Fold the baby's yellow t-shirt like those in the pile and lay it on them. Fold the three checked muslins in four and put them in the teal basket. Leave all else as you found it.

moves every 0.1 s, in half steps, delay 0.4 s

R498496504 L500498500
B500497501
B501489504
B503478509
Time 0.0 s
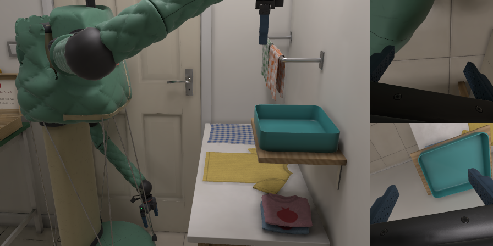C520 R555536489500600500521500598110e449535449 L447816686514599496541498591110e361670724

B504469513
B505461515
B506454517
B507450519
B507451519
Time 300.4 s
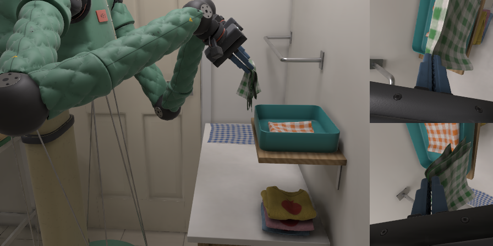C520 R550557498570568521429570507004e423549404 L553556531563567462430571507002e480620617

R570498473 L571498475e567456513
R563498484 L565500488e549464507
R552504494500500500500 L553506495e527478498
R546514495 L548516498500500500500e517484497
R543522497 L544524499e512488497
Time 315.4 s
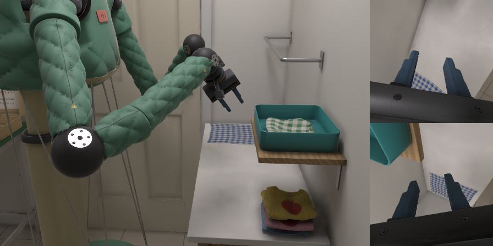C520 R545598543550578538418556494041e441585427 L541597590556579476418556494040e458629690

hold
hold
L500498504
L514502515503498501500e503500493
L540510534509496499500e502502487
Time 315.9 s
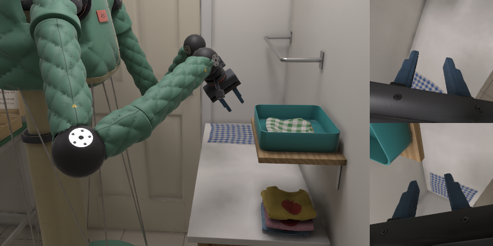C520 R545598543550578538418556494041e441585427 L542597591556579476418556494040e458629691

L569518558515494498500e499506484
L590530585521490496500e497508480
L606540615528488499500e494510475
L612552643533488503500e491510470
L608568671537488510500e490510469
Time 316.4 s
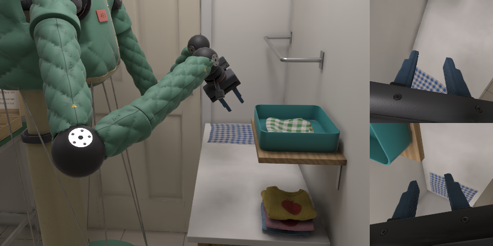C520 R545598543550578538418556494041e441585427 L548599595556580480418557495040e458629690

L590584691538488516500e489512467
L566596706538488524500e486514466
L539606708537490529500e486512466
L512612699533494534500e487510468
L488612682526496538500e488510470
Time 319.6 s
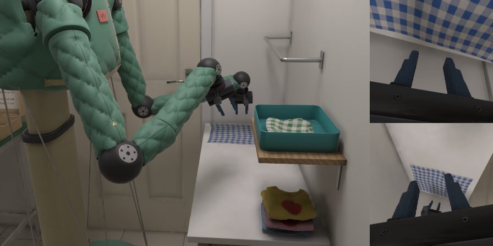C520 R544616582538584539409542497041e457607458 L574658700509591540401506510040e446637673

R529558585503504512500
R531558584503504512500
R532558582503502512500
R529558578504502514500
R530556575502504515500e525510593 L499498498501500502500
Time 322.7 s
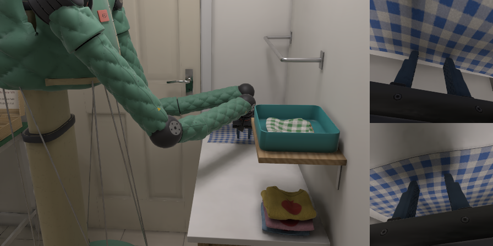C520 R570672651505591542401500510041e481617536 L577672701504591542401500510040e449636671

R498510497 L499508498e511496507
hold
hold
hold
hold
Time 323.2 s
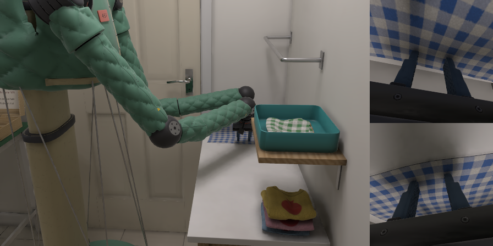C520 R571676651505591542401500510041e481617536 L577676701504591542401500510040e449636671

R497500499500500500495 L497498499500500500495
hold
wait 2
R499498498500500500493 L499498498500500500494
hold
hold
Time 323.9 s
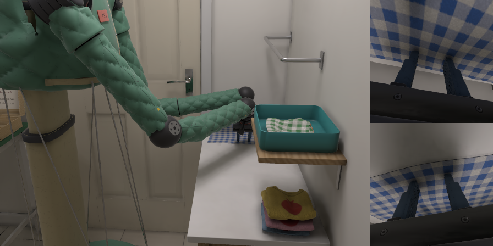C520 R570676651505591542401500510039e481617536 L577676701504591542401500510035e449636672

R498498497500500500495 L497498499500500500494
hold
hold
hold
R497500499500500500494 L499498498500500500494
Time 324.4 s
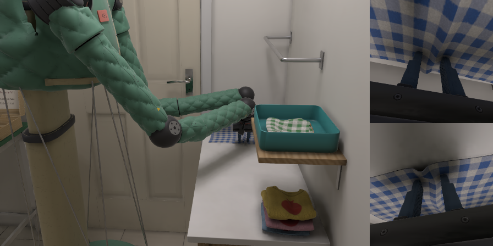C520 R571676651504591542400500510029e481617536 L577676701504591542401500510029e449636672

hold
R497498499500500500494 L497498499500500500494
hold
R499500498500500500496 L497498499500500500496
hold
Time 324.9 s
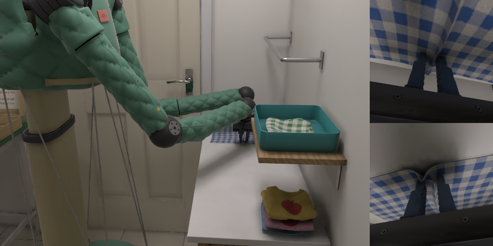C520 R570676651504591542400500510018e481617536 L577676701504591542401500510018e449636672

R499500498501500497495 L499498498500500500495
hold
R498500497500500500500
hold
hold
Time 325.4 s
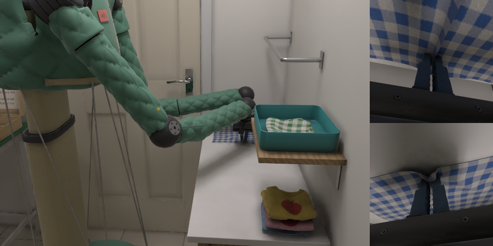C520 R571676651504591542400500510002e481617536 L577676701504591542401500510002e449636672

R496490498500502500500 L498488501
R498478497 L499476503502502499500
R498468497500502500500 L499468503
R498466497500502500500 L498466501500502500500
R496466498 L498464501500502500500
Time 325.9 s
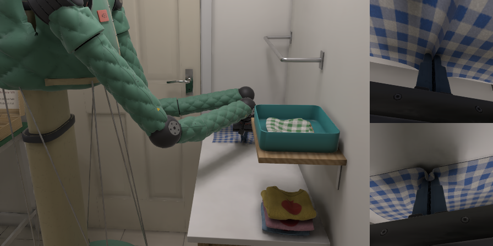C520 R571676651504591542400500510002e481617536 L577676701504591542401500510002e449636672

R498462497500502500500 L498462501
R497460495499504498500 L498460501502502499500
R499460494 L498460501
R499458494499502498500 L498456501501502497500
R499456494498502497500 L498454501500502496500
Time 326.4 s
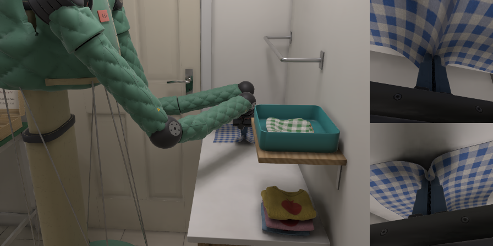C520 R570669651505590542401500512002e481617535 L577669701505591541401500512002e449636673

R499452494499502494500 L497450499500502496500e509494511
R496448493499500494500 L496446498501502494500
R495444491499500494500 L496442498500500493500
R495442491499502494500 L497442495500500493500
R494444490499502494500 L497444495500500493500
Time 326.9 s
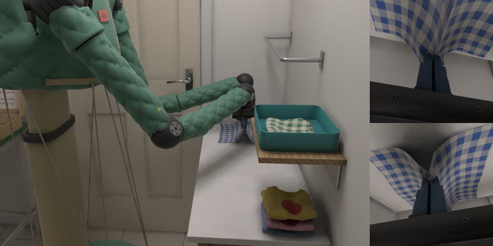C520 R570659651508591542401503514002e482616533 L577659701508591541401502514002e449636673

R493444488499502494500 L497444492500502493500
R493448485497502492500 L498446489500504493500
R491448482496506490500 L499446487499506491500e510496505
R487448471497510488500 L500446474497510488500e507498503
R479446459496514486500 L503444458498512485500e504500495
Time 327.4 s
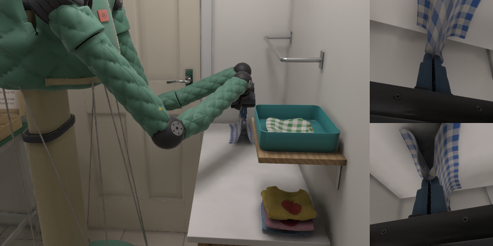C520 R569645649514590541401508515002e484615529 L577645699513591540401508515002e449635674

R473448444495516484500 L505448443498514485500
R471454438495516484500 L504454434498516485500
R472470435496518486500 L505468429497518483500
R473482437494520487500 L508480429495520484500
R473494437494522490500 L509490426495522489500e494504487
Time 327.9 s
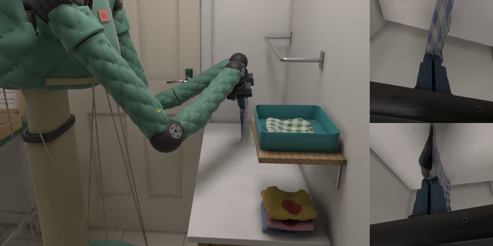C520 R566632642526589537404519523002e483615523 L578632692526589537404518522002e449636674

R474498436494524490500 L513496422496524490500
R474498436495524491500 L515498418496524490500
R472498432495524491500 L517496414496524490500
R474496431495524491500 L517496410496524490500
R475498433493524493500 L517496410494524490500e509500485
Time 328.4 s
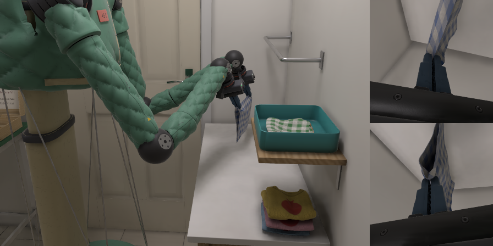C520 R559626626542586528413531538002e475619510 L580626673541587527412530538002e446637668

R479498435493524493500 L517496414494524490500
R483498438495524491500 L518498416495524491500
R487498440496522493500 L516498420497522492500
R488500442495520496500 L514498421497520492500
R489502444496518498500 L512500424497516495500
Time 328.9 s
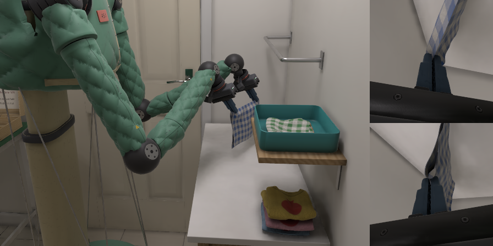C520 R554626609553583513425539554002e465623501 L584627650552584513425538554002e445638663

R490500445496516498500 L512502424496516498500e519494481
R491502447496516498500 L511502427496516498500e521494485
R489504448496516498500 L512502429497516495500
R488506451494516499500 L512504429497516495500
R491506451494516499500 L510504433497516495500
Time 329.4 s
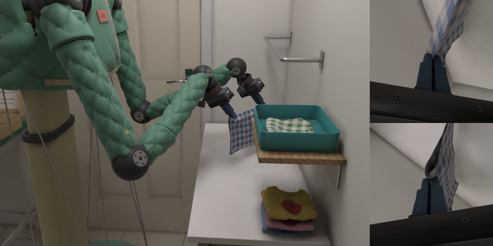C520 R551627594559581501438544565002e458625493 L588627629558582500437544564002e447638657

R492506453496516498500 L511506434497516495500
R492508456496516498500 L511508434498516497500
R491508459496516498500 L511506437496516498500
R492508460497516499500 L508506441496514498500
R494504475 L507504465498508497500
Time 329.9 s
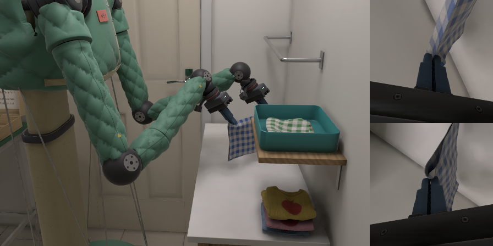C520 R549629581560579489449548571002e452625488 L591629610559580489448547571002e449637652

L504500488
hold
hold
L500496504
hold
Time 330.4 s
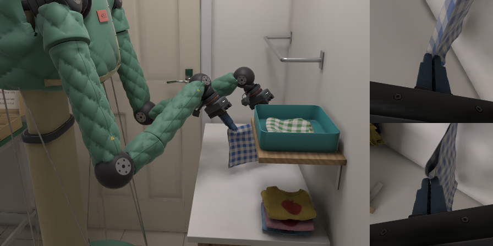C520 R548631572560578482458550576002e447626484 L593631596558579481457550575002e452637648

hold
hold
hold
hold
hold
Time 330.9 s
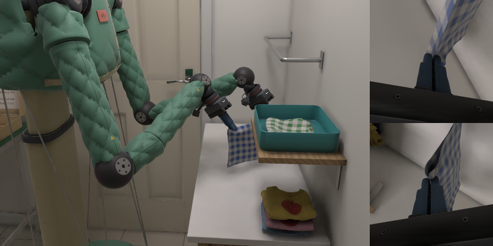C520 R548631572559578482458550576002e447626484 L593631596558579481457550575002e452637648

hold
hold
hold
hold
hold
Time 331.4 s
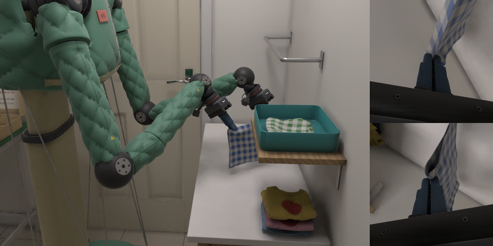C520 R548631572559578482458550576002e447626484 L593631596558579481457550575002e452637648

hold
hold
hold
hold
hold
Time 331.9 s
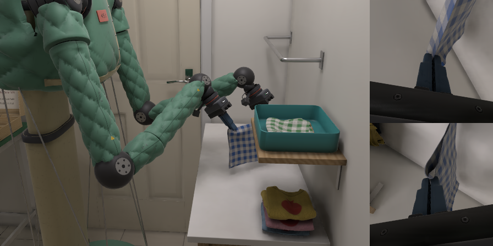C520 R548631572559578482458550576002e447626484 L593631596558579481457550575002e452637648

hold
hold
hold
hold
hold
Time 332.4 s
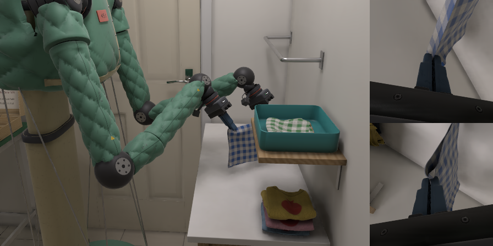C520 R548631572559578482458550576002e447626484 L593631596558579481457550575002e452637648

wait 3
R499500517497500499500 L503500520
R498504532e520502525 L504502533499500498500e505498527
R500508538 L505508539498500497500
R499510536497500499500 L505510539498500497500
R495518534 L499518536498500497500
R488526531496500498500 L494524532498500497500
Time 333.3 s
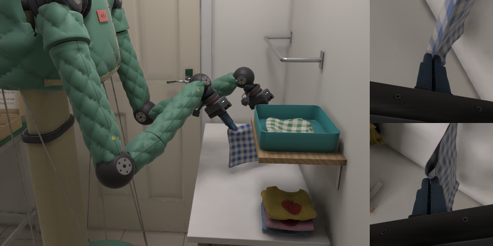C520 R549631574560578481458551575002e447626485 L593631598558579481457550575002e452637648

R482534528494500499500 L487534529495500496500
R479540527494500499500 L483538529495500496500
R477540531494500499500 L482540532495498496500
R478536533493500497500 L483536534495498496500
R479536534493500497500 L484536536494500494500
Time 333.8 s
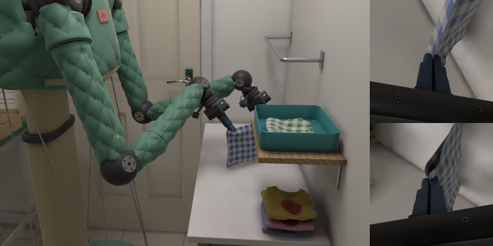C520 R548637582561576479459553574002e449628491 L593637607560577479458553574002e448638655

R479536534493500497500e500508526 L483536537494500494500
R477536535493500497500e502506527 L483536537494500494500
R477536535493500497500 L481536538494500494500
R475536536493500497500 L481534538494498494500
R477534535493500497500 L483532537492498495500
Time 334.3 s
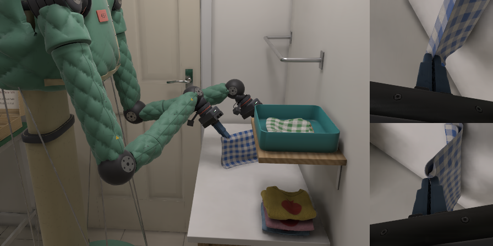C520 R543647590563573475461558571002e446630497 L588647615562574475460558571002e438640661

R477532535493500497500 L482532535492500495500
R477534535493500497500 L481532538494500494500
R475532536494500499500 L481532538495500496500
R477532535494500499500 L482530535495498496500
R476530534494500499500 L482528535495498496500
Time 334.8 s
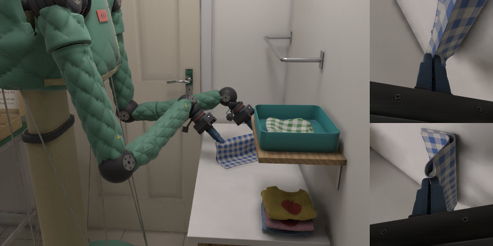C520 R538656599566569471463564567002e445632503 L583657624564570470462563567002e428640668

R476530534493500497500e502504534 L482528535494500494500
R478528533493500497500e504504533 L483526534494500494500
R478526530494500499500e501504532 L482526532
R480522529497500499500 L486522530498498497500
R481520526497500499500 L486518527496500498500
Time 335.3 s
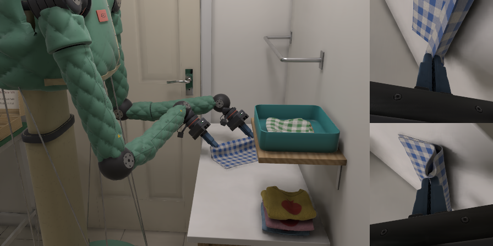C520 R533665608567566467464568564002e443635512 L578665633566567467464568564002e419640675

R483518522497500499500 L489516523498500497500
R485516521497500499500 L489512521498500497500
L494506513
hold
hold
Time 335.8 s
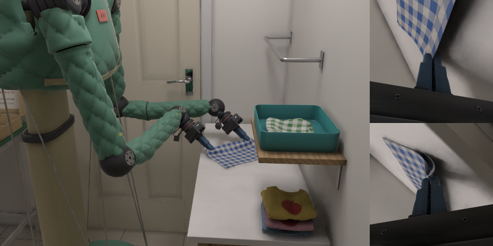C520 R529672616569563464466571561002e442636519 L574672641568564464465571561002e413639682

hold
R496498500500500500510 L501496502502498499510
R496498500498500501506 L499496503500498500506
L498496501499500498509
R498496501500500500497 L498496501499500498497
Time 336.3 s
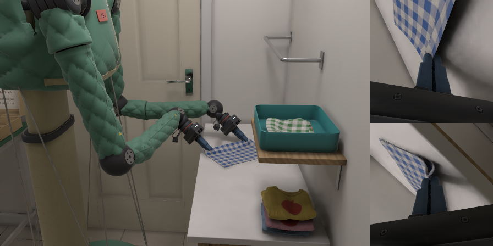C520 R528673618569563464466572561002e441636521 L572674642568563463466572561002e411638684

R497494502500500500509 L497494502502500499509
R497494502 L497492502
R492490510503500501500 L492488510503500501500
R486482523 L487482520
R481474530504500502503 L482474528504500502503
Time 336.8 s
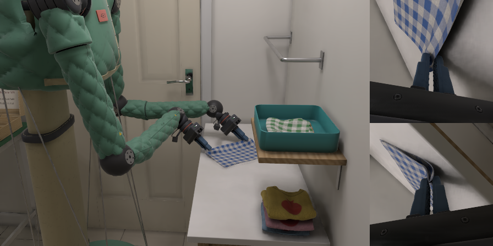C520 R527673618569563464466572560008e441636522 L573673643569563463466572560008e410638684

R481468530504500502500 L482468528
R487464520509498504507e505500511 L485464521508498505507
R492460510517496508500e503498493 L490460514515496509500
R499452498522494512508 L493450507523494514508
R502444492526494515500 L494442506526492515500
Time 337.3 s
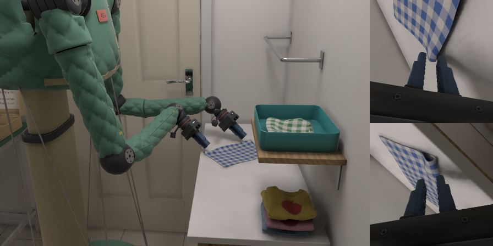C520 R524669623568564465465570562018e440637525 L570669648568565465465570562018e408637687

R502452492519494512500 L495452503521494511500
R500472496 L497472502
L498490501504498502500
R497498499500500500500
R497498499 L499498498500500500500
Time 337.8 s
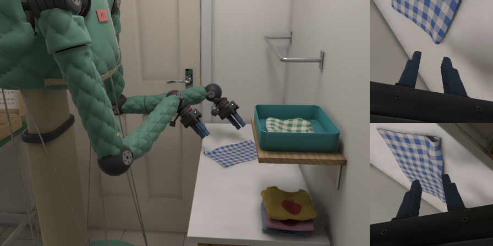C520 R524658625563575480456555571033e439637523 L568658651563575479456556570033e411637687

hold
L498496497
hold
hold
R500498496 L498496497
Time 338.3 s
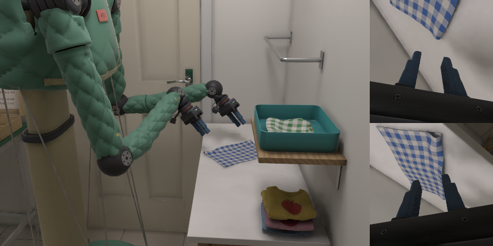C520 R524656625562577482455553571033e439637522 L568656652561577482454553571033e413638686

R499498494
L498496497
hold
hold
R500498496501498502500 L498496497
R505494478503486505500 L493494493499492510500
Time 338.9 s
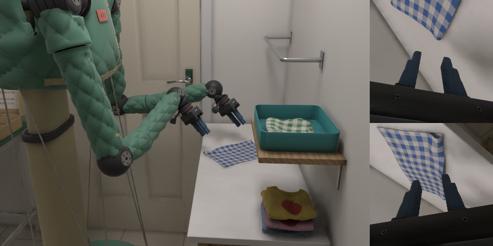C520 R524656624562577482455553571033e439637521 L568656652561577482455553572033e413638686

R513492459506474510503 L490492487495482519503
R518492449507468515500 L487492482495476522500
R520494452507466515500e529478418 L485494483496476524505e530510458
R520494457507466515500 L486494485496478524500
R521494461507466515503 L487494487496478524500
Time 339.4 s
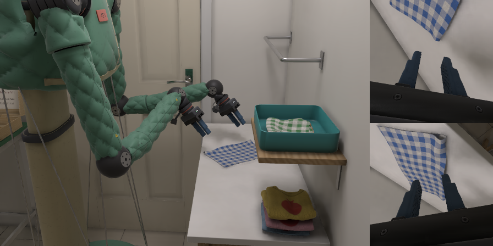C520 R525656621561578487449551569033e439636518 L567656651558580484449551569033e413638685

R521494466507464515500 L484498486494478525500
R521498469507466515500 L484498486493478523500
R524496471507466515500 L483498484496476524500
R525496475507466515503 L482498483496476524504
R526498484507466515500 L484496482496478524500
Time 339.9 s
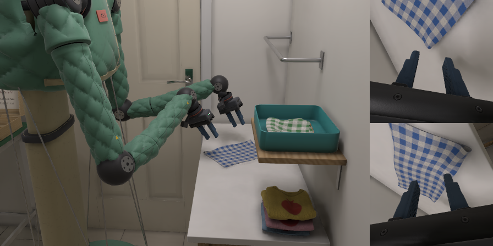C520 R531655610550586509423539551039e445631497 L564655647543590490426541554038e420640672

R526500489506466513500 L484498482493478523500
R530498496503468512500 L484500482489474516500
R536500494497468511500 L484502482486470511500
R540502496494468509500 L480504479482468509500
R542506495494468509500 L481504481482468509500
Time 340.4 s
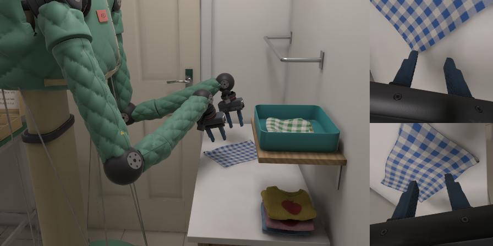C520 R537655604532591527407525526042e454622483 L560655643525597493410526535042e427641660

R543510497494470509500 L482508478482468509500
R546512495494470509500 L484512477482468509500
R545514496494470509500 L483514480482468509500e495494447
R540514496495470510500 L484514482482468509500e495496473
R536514497494470509500 L487516482482468509500e495500491
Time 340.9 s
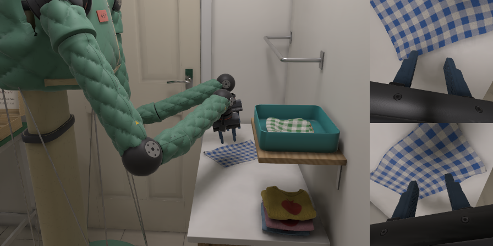C520 R548657603515594531401517498042e468614481 L556657637518597484402519505042e426641644

R532516499494470509500 L488518484482468509500e495502503
R526518500495472508500 L492518486485472507500e495502510
R522520501494478506500 L496518486486476504500e494502518
R517526504493482504500 L497522488488478503500e495502522
R515528509494486501500 L498528489491482501500e494500506
